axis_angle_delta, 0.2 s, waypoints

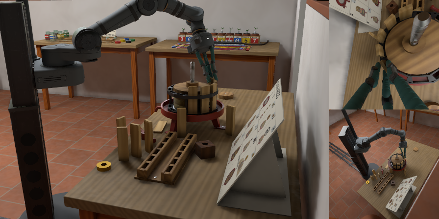R 678 -238 193, 7 -50 -86, -99 -13 0, 19. Base. Camera 12 -1556 556, 30 90 -32, 95 -33 -2

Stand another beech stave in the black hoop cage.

position: 0.2 0.5 1.0; rotation: 0.56 -0.05 -0.83 0.5; gripper: 2.8
base: 0.0 0.0 0.0
